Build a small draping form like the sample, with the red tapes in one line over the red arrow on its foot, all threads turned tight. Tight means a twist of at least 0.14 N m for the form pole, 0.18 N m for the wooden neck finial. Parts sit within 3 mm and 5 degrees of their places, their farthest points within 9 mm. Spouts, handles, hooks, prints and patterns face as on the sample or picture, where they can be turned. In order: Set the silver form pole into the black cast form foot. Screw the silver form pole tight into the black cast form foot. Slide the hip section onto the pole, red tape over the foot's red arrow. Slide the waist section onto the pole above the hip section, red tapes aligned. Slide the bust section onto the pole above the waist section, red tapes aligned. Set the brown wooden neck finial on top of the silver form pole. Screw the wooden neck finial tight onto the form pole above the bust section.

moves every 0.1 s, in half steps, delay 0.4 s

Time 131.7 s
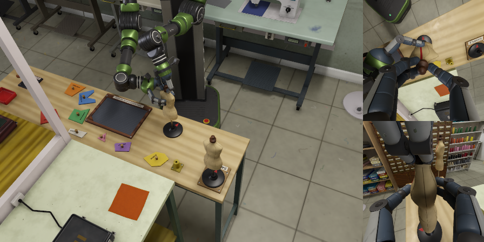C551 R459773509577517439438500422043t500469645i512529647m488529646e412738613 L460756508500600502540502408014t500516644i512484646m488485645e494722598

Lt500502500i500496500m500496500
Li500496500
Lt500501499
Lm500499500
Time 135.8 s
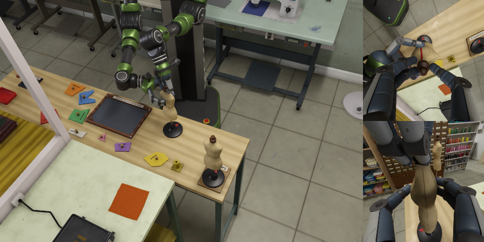C551 R459773509574517435434500425043t500469645i512529647m488529646e413739615 L459756508499600502568502426023t500521644i512480646m488482645e489715593

L504498504500602500500t500473489i500519492m500518493
L504496504500634500500t500467482i500526488m500524489
L503496503499646499500t500473486i500522490m500519491
L504496502497648500500t500476488i500520491m500517492
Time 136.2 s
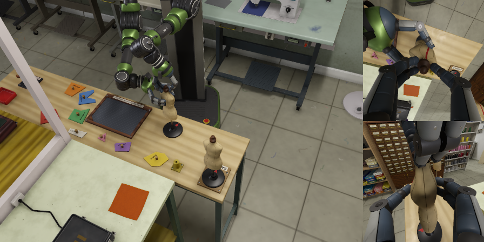C551 R459773509574517435434500425043t500469645i512529647m488529646e413739615 L459756508500600501597500476022t500522645i512482647m488484646e486705588

L504494502497650500500t500477489i500520492
L504494502496642501500t500483493i500515495m500513495
L504494502496602501500t500494498i500505499m500505499
L504494502496550501500t500501500i500499500m500499500
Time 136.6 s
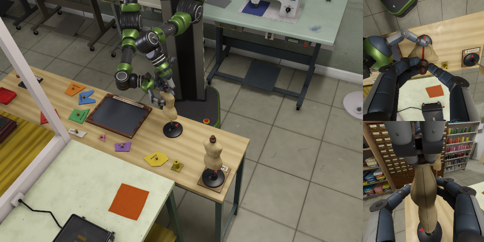C551 R459773509574517435434500425043t500469645i512529647m488529646e413739615 L459756508500600502558502418013t500516644i512485645m488487645e492720596

L504496502499476501500t500502500i500498500m500498500
Ri500471489m500473490 L504496502499416501500t500502499i500497499m500497499
L501496501499376501500t500502499i500497499m500498499
L500496500497360500500i500497500
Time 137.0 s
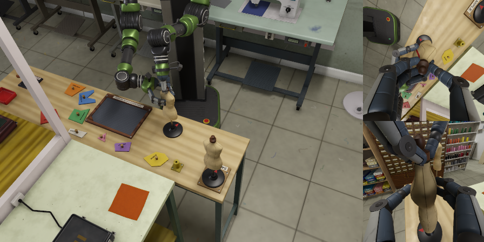C551 R459773509574517435434500425043t500469645i512529647m488529646e413739615 L459756508501600501491501400014t500517644i512484646m488487645e497726600

L500498500499354499500
L500498500499352499500t500500501i500501501m500497501
L503496500499352499500t500499502i500503501
L503496500499366499500
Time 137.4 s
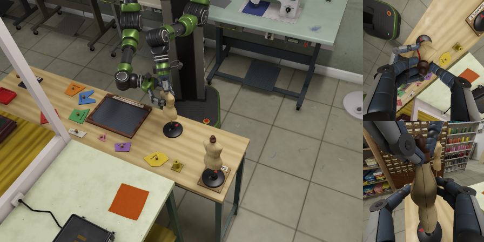C551 R459773509574517435434500425043t500469645i512529647m488529646e413739615 L460756508500600501533501406021t500520644i512481645m488483645e493721597

L504494502499444496500t500500501i500504500m500498501
L504496504499532499500t500490496i500507497m500508498
L504498504500602500500t500478490i500516493m500517494
L504498504500634500500t500481491i500514494m500516494
